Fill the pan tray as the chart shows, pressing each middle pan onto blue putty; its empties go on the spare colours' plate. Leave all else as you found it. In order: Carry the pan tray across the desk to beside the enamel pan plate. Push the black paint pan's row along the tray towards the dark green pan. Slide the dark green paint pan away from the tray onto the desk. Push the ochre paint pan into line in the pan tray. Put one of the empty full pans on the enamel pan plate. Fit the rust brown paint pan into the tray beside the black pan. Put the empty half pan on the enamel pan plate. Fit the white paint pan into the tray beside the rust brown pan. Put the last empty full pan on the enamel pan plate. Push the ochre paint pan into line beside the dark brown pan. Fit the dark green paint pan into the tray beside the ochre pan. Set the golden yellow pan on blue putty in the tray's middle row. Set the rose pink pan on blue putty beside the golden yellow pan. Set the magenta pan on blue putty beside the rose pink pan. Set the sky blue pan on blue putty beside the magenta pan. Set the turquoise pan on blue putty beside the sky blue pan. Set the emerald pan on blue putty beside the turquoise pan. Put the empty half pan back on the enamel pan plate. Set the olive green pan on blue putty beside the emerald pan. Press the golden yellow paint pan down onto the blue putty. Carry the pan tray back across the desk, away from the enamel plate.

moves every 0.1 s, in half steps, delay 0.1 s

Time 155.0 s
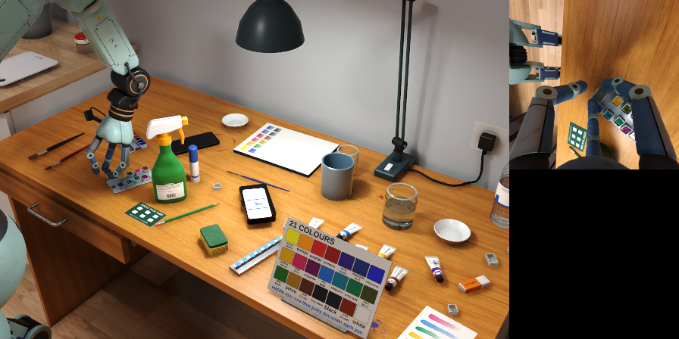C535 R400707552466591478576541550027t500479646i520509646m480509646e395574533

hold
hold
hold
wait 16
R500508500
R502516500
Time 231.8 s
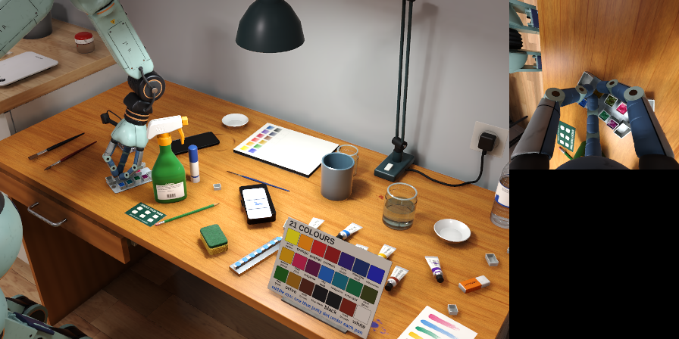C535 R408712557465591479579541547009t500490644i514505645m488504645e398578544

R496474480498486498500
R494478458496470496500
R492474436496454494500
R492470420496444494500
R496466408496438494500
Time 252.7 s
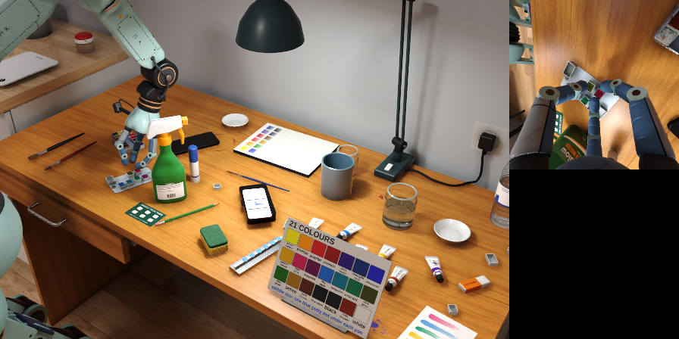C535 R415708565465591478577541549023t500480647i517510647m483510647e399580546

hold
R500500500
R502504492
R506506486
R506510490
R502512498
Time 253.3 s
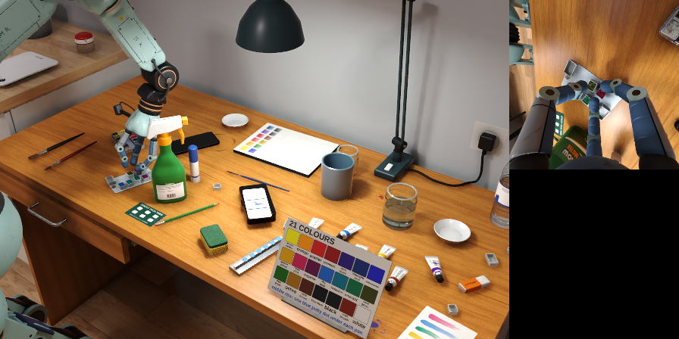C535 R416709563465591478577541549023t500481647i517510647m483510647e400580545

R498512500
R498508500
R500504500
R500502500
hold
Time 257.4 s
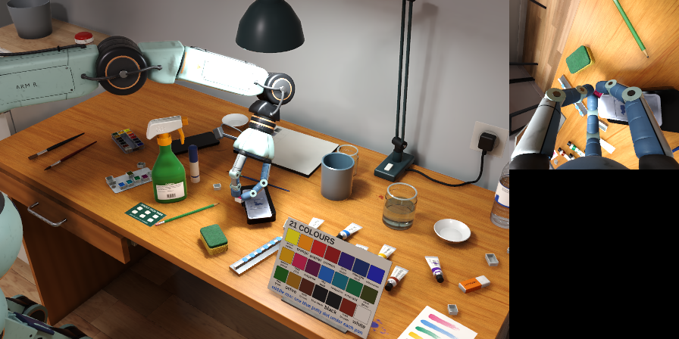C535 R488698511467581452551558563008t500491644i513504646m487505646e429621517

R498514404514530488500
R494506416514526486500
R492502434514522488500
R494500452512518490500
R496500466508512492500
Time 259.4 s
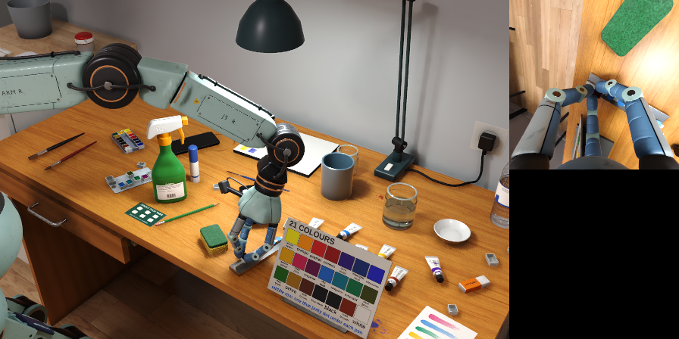C535 R491708475466591477575541552008t500491644i513503646m487504646e433614492

R506486516498492502500
R510488530496484504500
R514488544494476506500
R518486556494470506500
R516484562492466506500
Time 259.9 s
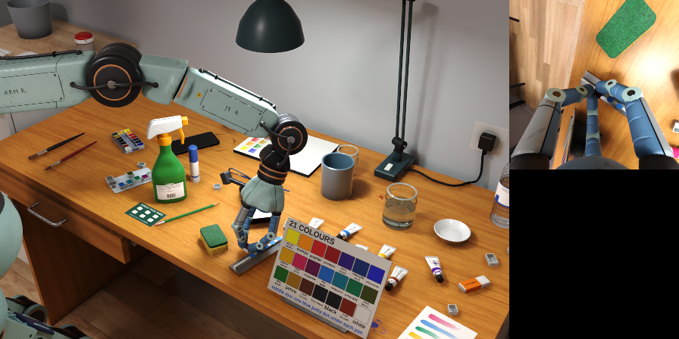C535 R493704481467590471568544559008t500491644i513504646m487504646e433616496

R516482566492464506500
R516482568492464504500
R512482570492464504500
R508478572494464504500
R506478572494464504500
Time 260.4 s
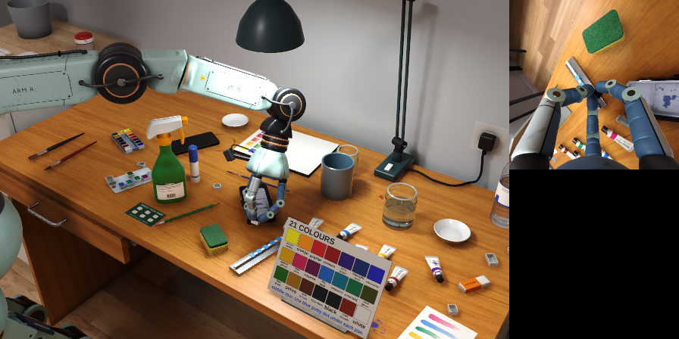C535 R497699499476585454542552574008t500491644i513504646m487504646e431621510

R502476576494464502500
R496472580496464502500
R488468584498464502500
R478466590502464502500
R464462588506470502500
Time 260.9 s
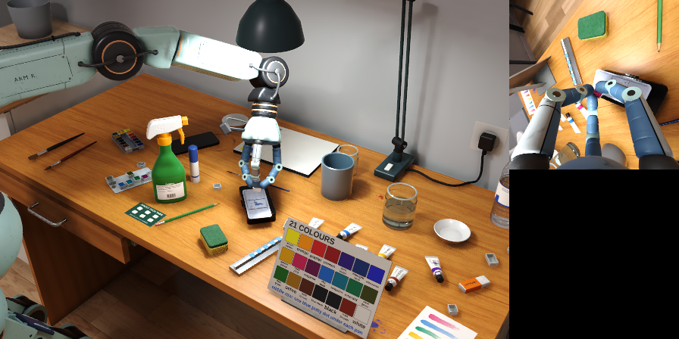C535 R497692520491583445513556582008t500491644i513504646m487504646e426613525

R450460584510476504500
R440462580512482506500
R434466576512486506500
R430474576512488508500
R428482574508492510500
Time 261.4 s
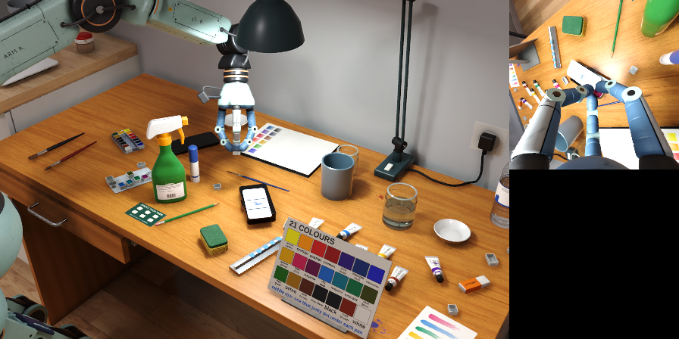C535 R483682543500587451492549587008t500491644i513504646m487504646e414592535

R424490574504494514500
R420498572502496514500
R420508570500500514500
R418516568498500514500
R418524566496496512500
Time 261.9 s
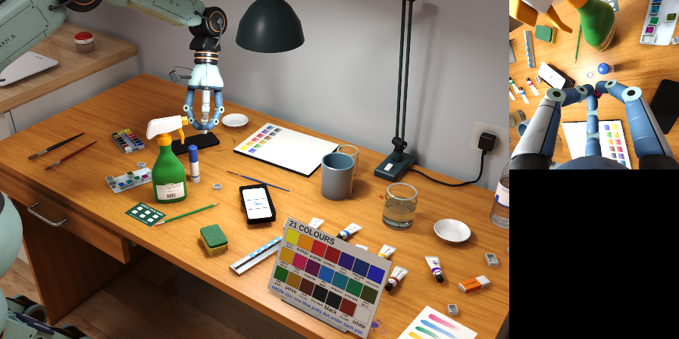C535 R462680564493589454483544588008t500491644i513504646m487504646e405586544

R418528562496494510500
R418532562498490508500
R418534564500486506500
R420534562502484506500
R418536562502484504500
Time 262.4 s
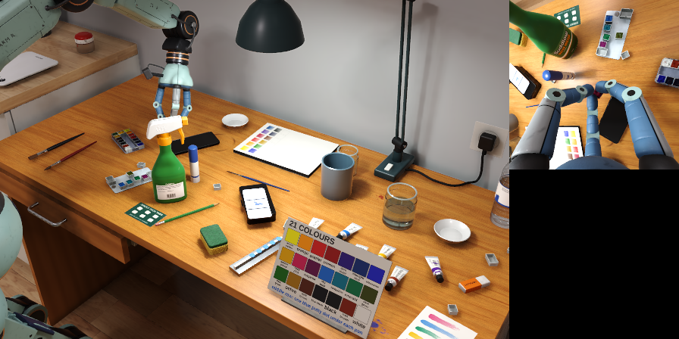C535 R439688581490587451472545585008t500491644i513504646m487504646e396590555

R420536562502482504500
R420536564502480504500
R422538562504480502500
R422538560504480502500
R428536556502480502500
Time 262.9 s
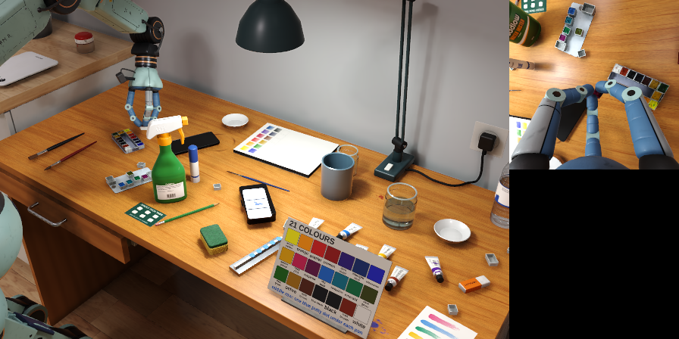C535 R417698599497587451456543579008t500491644i513504646m487504646e384595566

R438530548502482502500
R464518528502490502500
hold
R500500500502500500500
hold
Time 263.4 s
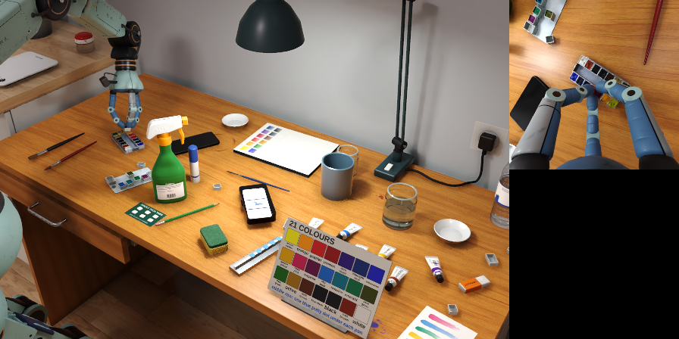C535 R404704609501588452446541573008t500491644i513504646m487504646e376601572

hold
R486508510500496500500
R474512520502492502500
R480510516
R494502504500498500500
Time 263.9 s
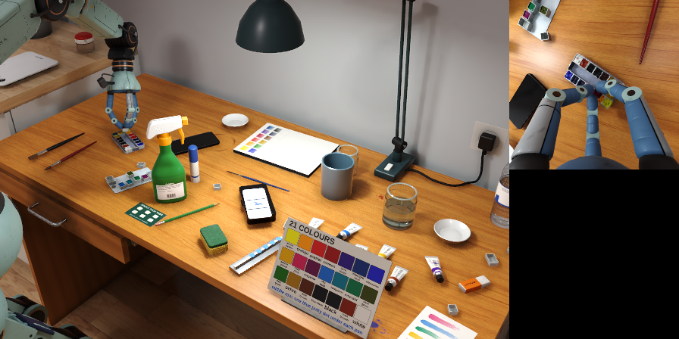C535 R401706611502588453443540572008t500491644i513504646m487504646e374602573

hold
hold
hold
R502510498
R502518496
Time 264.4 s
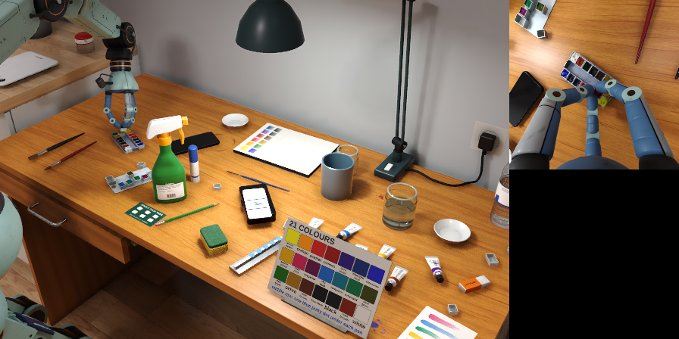C535 R400706611503588453443540571008t500491644i513504646m487504646e374602573

R500518496
R500510498502500498500
R500506500504500492500
R500504500508500486500
R494504498514500480500
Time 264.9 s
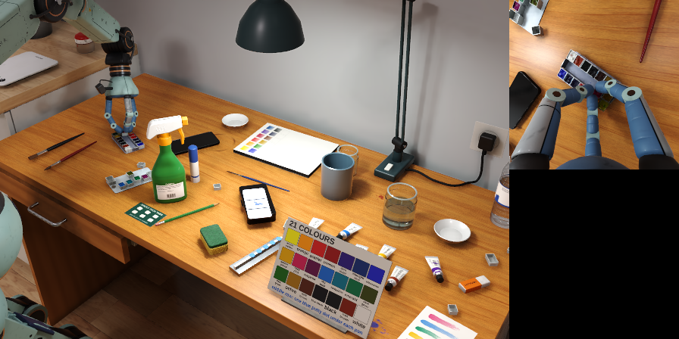C535 R401710611506589455444541572008t500491644i513504646m487504646e374603573

R492504498516500476500
R492502500512500482500
R492502504506500492500
R496504502504500494500
R498506500504500494500
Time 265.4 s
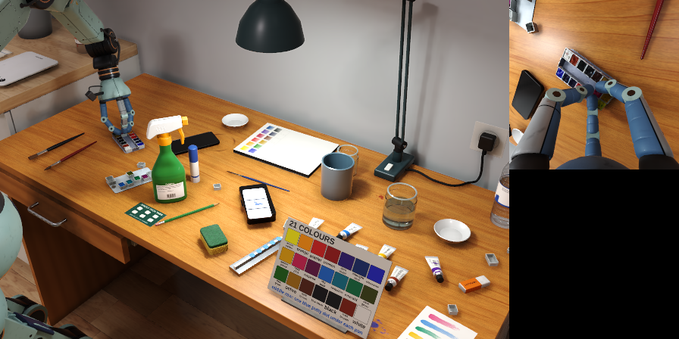C535 R399711611520591464450541576008t500491644i513504646m487504646e369594572

hold
hold
hold
R500502498t500499500i494500498m506500498
Rt500495501i498503499m502503499
R502502498t500491502i503505501m498505501
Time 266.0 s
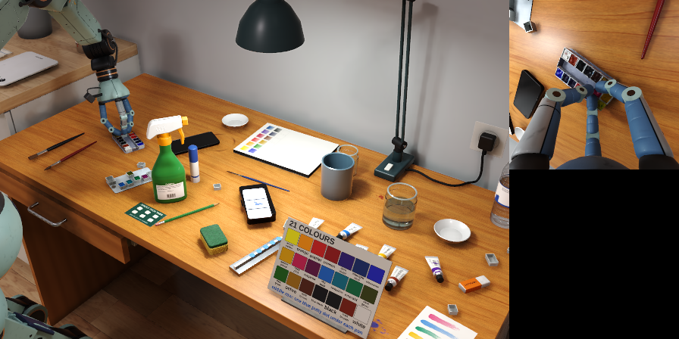C535 R399711611522591465451541577008t500490644i513503646m487504646e369594572

Rt500491502i504506501m496506501
Ri505507501m496506501
Ri506507502m495507502
Ri506507502m495507502
Rm494507503
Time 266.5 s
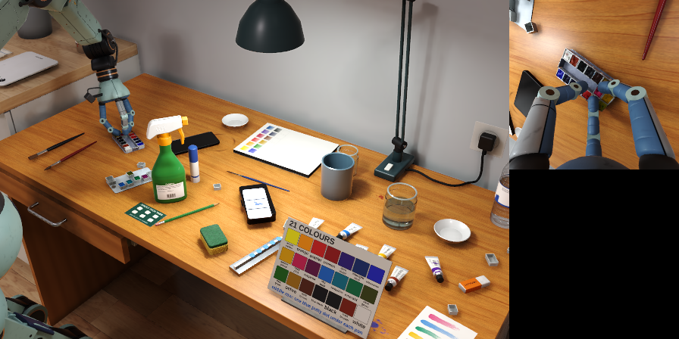C535 R399711611522591465451541577018t500481647i515507645m486507645e369593572

Ri505506503
R500502500i505506503m494506503
R500498500i505506503m494506503
R500492500i505506503m494506503
R504486492500508500500
R510482478500520500500i501501501m499501501
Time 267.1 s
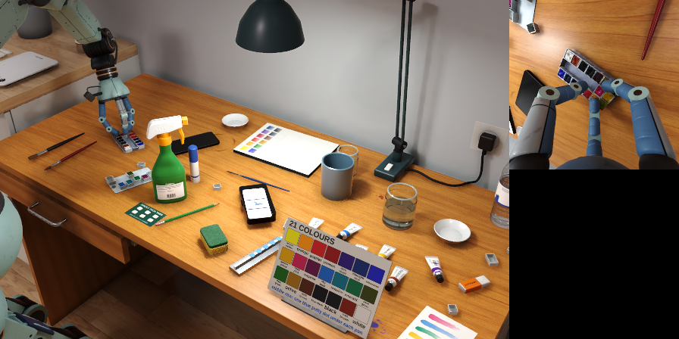C535 R399710611522591465451541577027t500481647i519512647m481512647e369592572

R518480460500534500500i497497499m503497499
R526476446500548500500i497496498m504496498
R530476436500556500500i497496498
R532480432500558500500m502498499
R534486426498562500500i499499500
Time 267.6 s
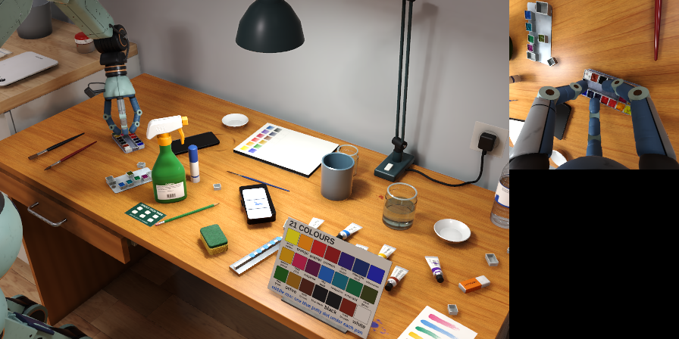C535 R404704599509591460481540590025t500481647i518511647m482511647e375586566

R534492424498562500500
R534498424500562500500
R534502424500562500500
R534508424500562500500
R534514424500562500500
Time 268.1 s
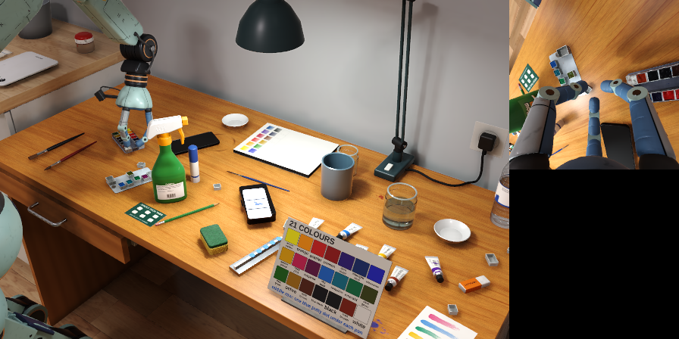C535 R413702578485591462535541584023t500481647i517510647m483510646e388580555

R532518430500556500500
R526520440500550500500
R520520452500542500500
R516518464500532500500
R510512478500518500500
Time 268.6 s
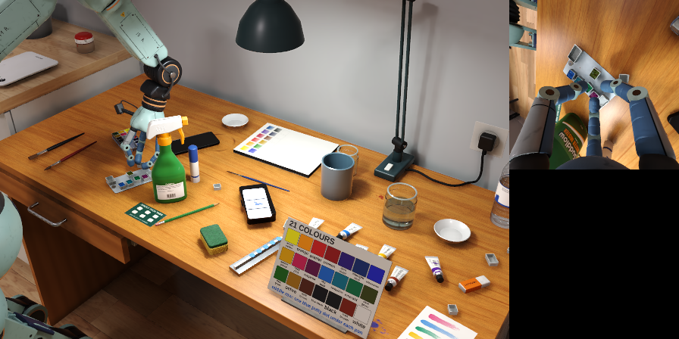C535 R420707561468591475572540556023t500481647i517510647m483510646e400580544

R504504492500506500500
hold
R500500500
hold
R502502496
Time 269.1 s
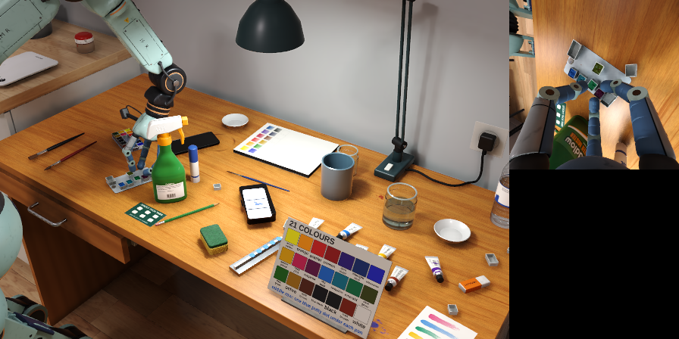C535 R421709558466591478576541550023t500481647i517510647m483510646e402580542

R506504488
R506508488
R502512494
R500512498
R500510500
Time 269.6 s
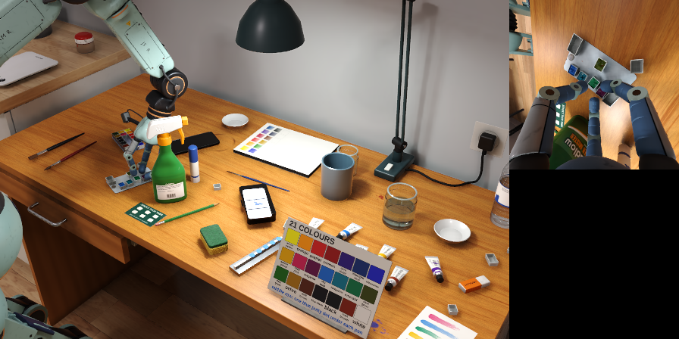C535 R422711556466591478576540550023t500481647i517510647m483510646e403581541

R500506500
hold
hold
R500502502t500505500i495497500m504497500
R502502502
Rt500505500
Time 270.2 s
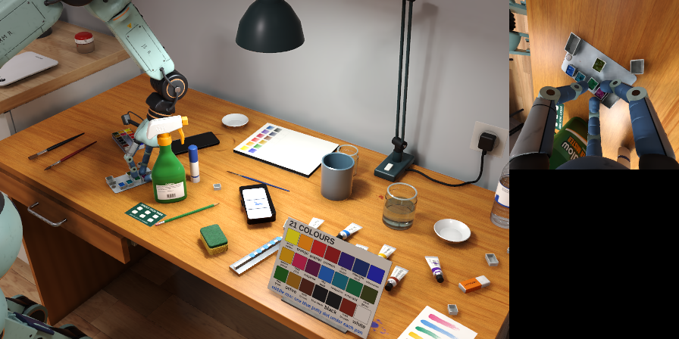C535 R422712556466591478576540550020t500483647i516509647m484509647e404582542

Rt500501499i498499499m502500499
Rt500503498i494497497m506498497
Rt500504498i492497496m507497496
R502500502i492497496m507497496
Rm506498498
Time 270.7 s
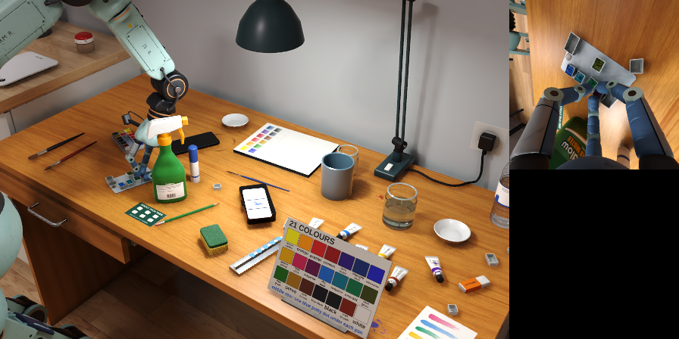C535 R423712556466591478576540550011t500488645i513505646m487506645e404583542

hold
R500496500
R500484500
R502476500498500502500
R512474508496494502500
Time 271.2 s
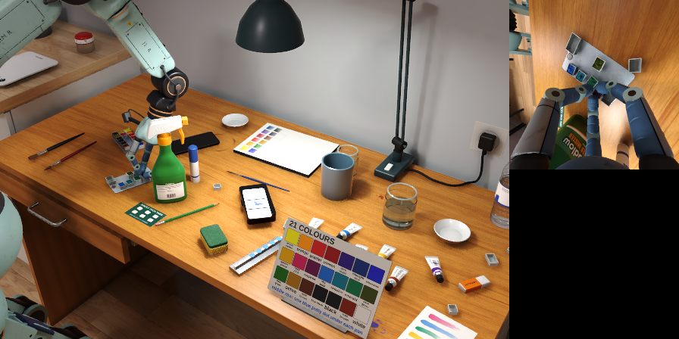C535 R423710556466591478576541550009t500490644i513505646m487506646e404582542

R526478516492484502500
R538474524488476502500
R546470530486470502500
R554466532486468502500
R556464530484468500500
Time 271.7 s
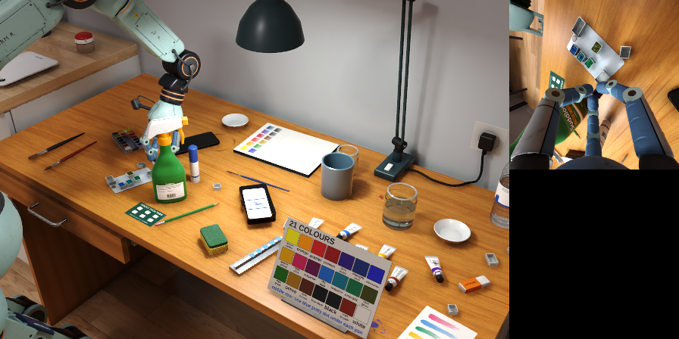C535 R432702562470588463564547560009t500490644i513505646m487506646e403585545

R558462530484466498500
R560462528484464498500
R564462524484464498500
R568462520484466498500
R572462510486466498500
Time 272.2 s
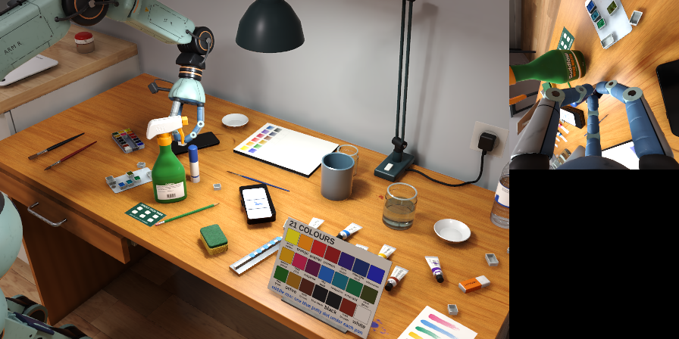C535 R450691569486581443543557570009t500490644i513505646m487506646e403596551

R580460498488466498500
R582464476490476502500
R580474452494486504500
R572486430500496506500
R564498416502504508500
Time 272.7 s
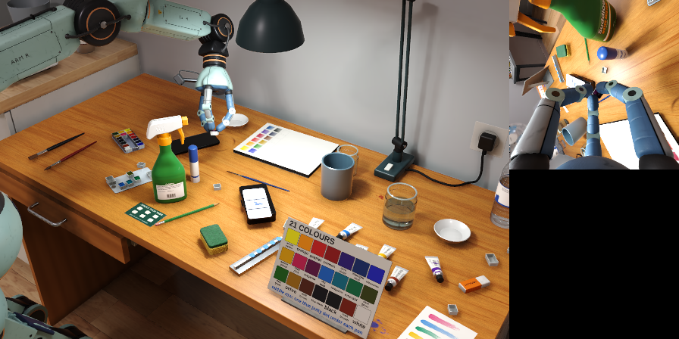C535 R472682562498576435526563573009t500490644i512505646m486506646e408607550

R554510408500506508500
R546520406498508508500
R540528408496510506500
R534538406494510504500
R528544408492508504500
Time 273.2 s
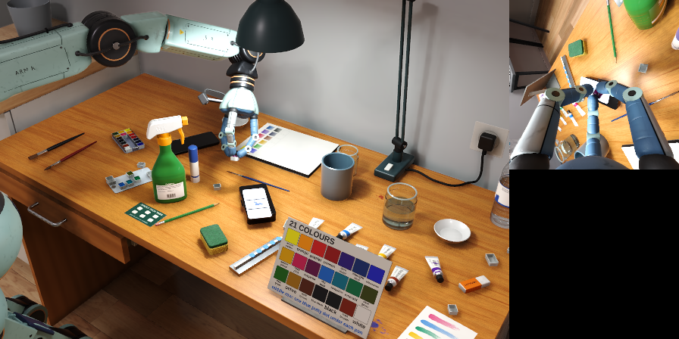C535 R485686537487575435527566570009t500490644i512505646m486506646e419614538

R522546410494508504500
R518544406498512502500
R516540402504514500500
R512534398512516498500
R508526400518518496500
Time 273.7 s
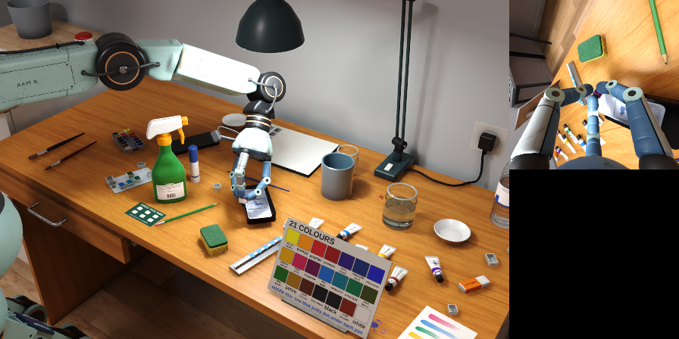C535 R490698510478574436533567566009t500490644i512505646m486506646e427621525

R504518402524520494500
R500514408526520492500
R500510422526518490500
R498506436522516490500
R498502454518512492500
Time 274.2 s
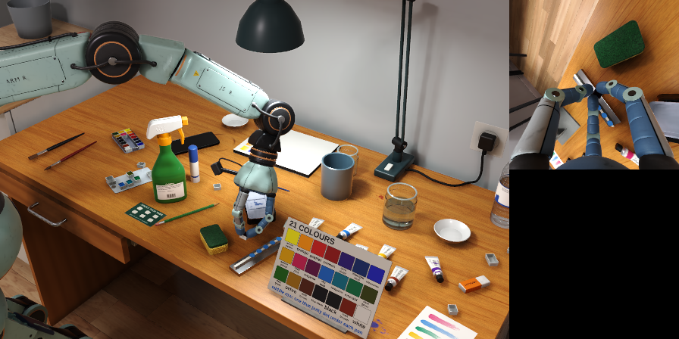C535 R491703486474587459550548572009t500490644i512505646m486506646e430608506

R498500470512508494500
R498500484506504498500
R500498494502502500500
hold
hold
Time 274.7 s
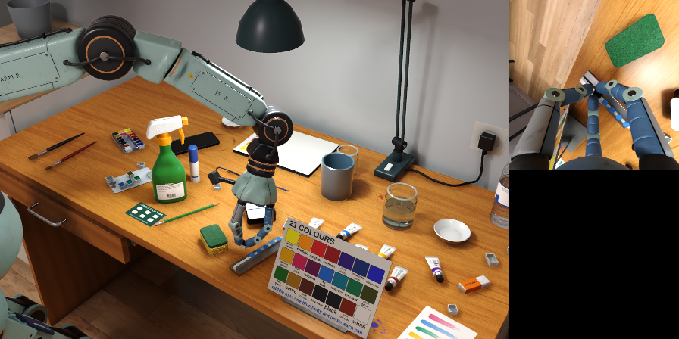C535 R490703480475591467555541572009t500490644i512505646m486506646e430603499

hold
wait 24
R516512490
R530524482
R522524486
R508514494
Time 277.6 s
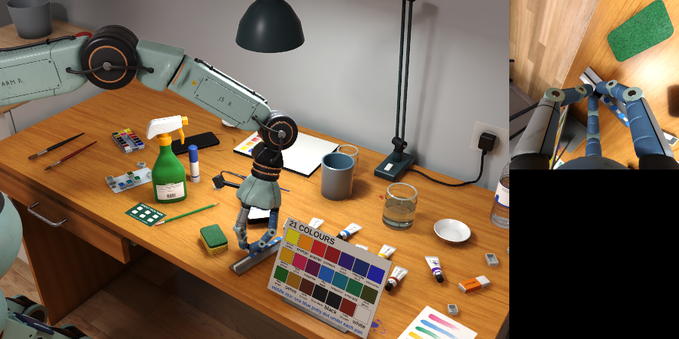C535 R493706479475591467555541572009t500490644i512505646m486506646e432609497

R500506500
R500504500
R500506500
R500504500
R500496500
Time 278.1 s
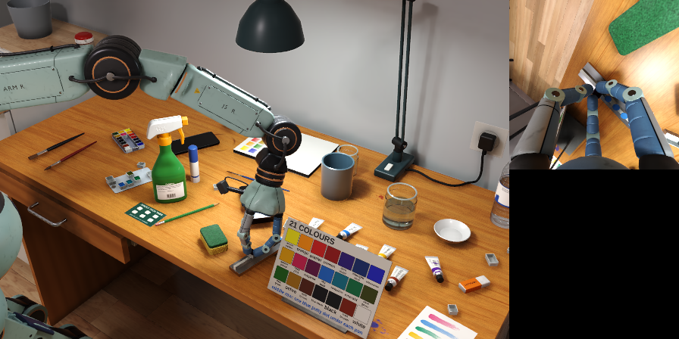C535 R495708478475591467555541572009t500490644i513504645m487504645e432612497

R500490502500498500500
R504488514498492502500
R510488532496484502500
R516486550494476502500
R518482560490468504500
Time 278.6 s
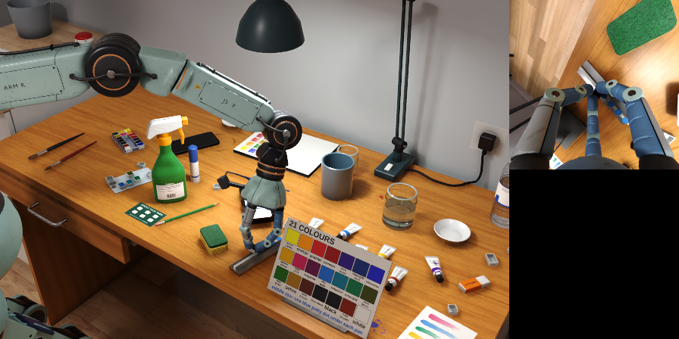C535 R496706481476590464550543575009t500490644i513504645m487505646e432612499

R518480568490464504500
R516480570490464504500
R514478574490464502500
R512478578490464502500
R508472582492464502500
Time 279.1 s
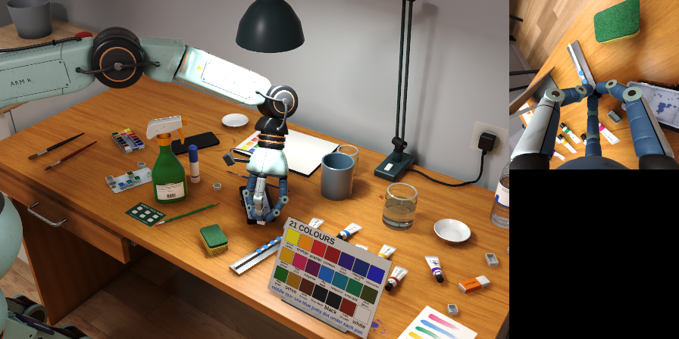C535 R500700499488586450522551583009t500490644i513504645m487505646e430613513

R500472584494464500500
R492468588496464500500
R482464592498466502500
R468460592502470504500
R456458590506476504500
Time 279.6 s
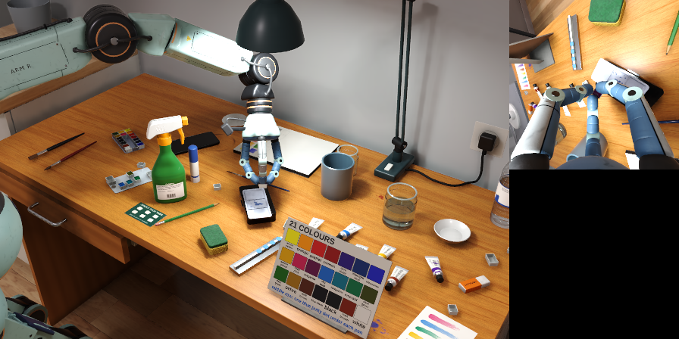C535 R500691523505583444493556583009t500490644i513504645m487505646e423605527

R444460582510484506500
R434464576512488510500
R428470572510492512500
R426476572508496512500
R422486572506500512500
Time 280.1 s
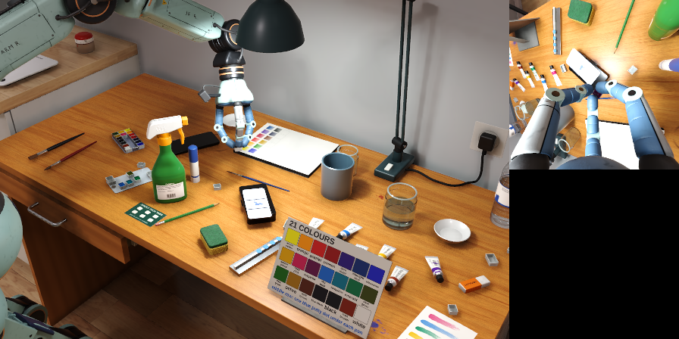C535 R484681546508588452476548584009t500490644i513504645m487505646e412588536

R418494572502502514500
R418506568498504514500
R418514564496506514500
R414522564494504512500
R416528562496500510500
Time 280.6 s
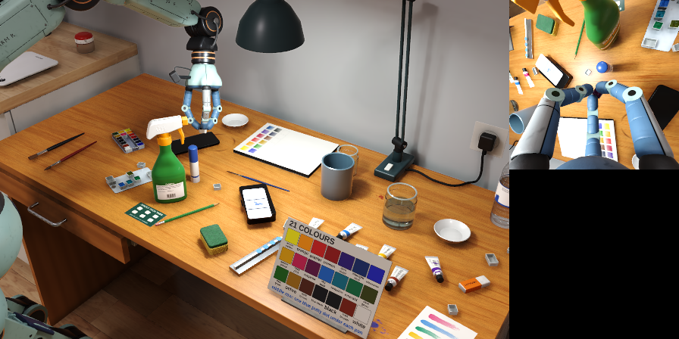C535 R461681565497588453472544585009t500490644i513504645m487505646e403586545

R416532560498496508500
R416534560500492508500
R418534560500490506500
R418536560500488504500
R416538560502486504500
